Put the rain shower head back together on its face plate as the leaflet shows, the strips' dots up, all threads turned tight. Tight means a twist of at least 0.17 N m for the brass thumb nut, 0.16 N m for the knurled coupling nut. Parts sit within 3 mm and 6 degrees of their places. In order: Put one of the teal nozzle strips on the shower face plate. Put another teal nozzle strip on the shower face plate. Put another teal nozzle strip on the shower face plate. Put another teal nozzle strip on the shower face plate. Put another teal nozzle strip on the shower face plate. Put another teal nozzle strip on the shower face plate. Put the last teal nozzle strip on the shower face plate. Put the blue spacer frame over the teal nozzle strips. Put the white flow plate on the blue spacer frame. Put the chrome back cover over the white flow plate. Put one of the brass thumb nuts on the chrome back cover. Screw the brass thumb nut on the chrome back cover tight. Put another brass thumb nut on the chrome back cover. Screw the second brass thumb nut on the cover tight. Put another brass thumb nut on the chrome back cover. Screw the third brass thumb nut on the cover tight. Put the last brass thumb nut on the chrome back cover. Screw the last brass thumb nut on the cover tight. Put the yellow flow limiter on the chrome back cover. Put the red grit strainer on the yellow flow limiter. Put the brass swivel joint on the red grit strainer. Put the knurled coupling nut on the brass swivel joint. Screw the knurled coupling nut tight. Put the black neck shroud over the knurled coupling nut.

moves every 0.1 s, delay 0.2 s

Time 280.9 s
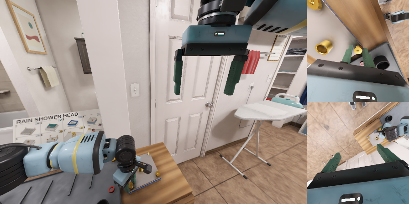C522 R530516309500600500400500504110e588497273 L476625320500600500451500413030e403561295

hold
hold
hold
L500500500500505500500
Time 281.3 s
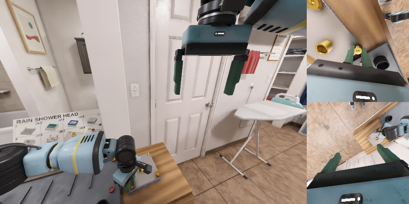C522 R530516309500600500400500504110e588497273 L476625320500600500451500413021e403561295

L500500500500525500500
L500500500500546500500e500495501
L500500500500556500500
L500500500500558500500
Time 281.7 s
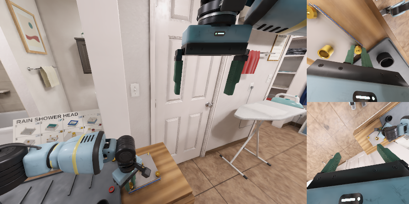C522 R530516309500600500400500504110e588497273 L476625320500600500430500428020e403561295

L500500500500558500500e501496501
L500500500500558500500
L500500500500558500500
L500500500500558500500e502495501
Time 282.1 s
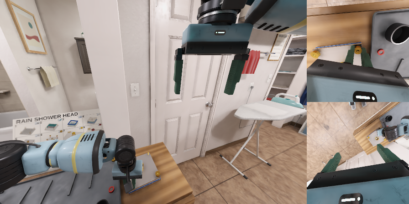C522 R530516309500600500400500504110e588497272 L476624320500600500400500507020e403558295

L500500500500558501500
L500500499500558501500
L500500499500558500500
L500500499500558500500e500496500
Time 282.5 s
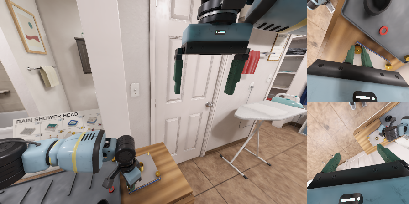C522 R530516309500600500400500504110e588497272 L476624320500600500441500581020e404557296

L500500499500558500500
L500500500500558500500
L500500500500558500500e501496501
L500500500500558500500
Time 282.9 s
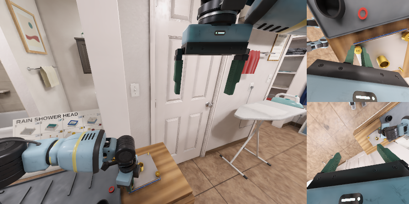C522 R530516309500600500400500504110e588497272 L476625320500600500513500599020e404556296

L499500500500558500500
L499500500501558500500e500497500
L499500500501558500500
L499500500500558500500
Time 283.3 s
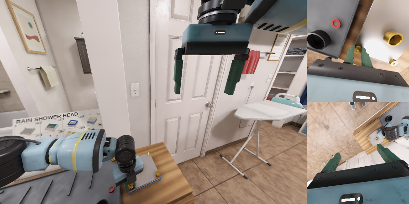C522 R530516309500600500400500504110e588497272 L476624320500600500590500544020e404555296

L499500500500558500500e501497500
L500500500500558500500
L500500500500558500500
L500500500500554500510
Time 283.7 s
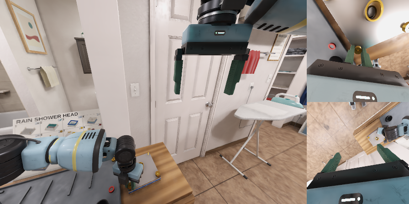C522 R530516309500600500400500504110e588497272 L476625320500600500595500470020e404554296

L500500500500534500500e501497501
hold
L500499500
L500499500501496500500
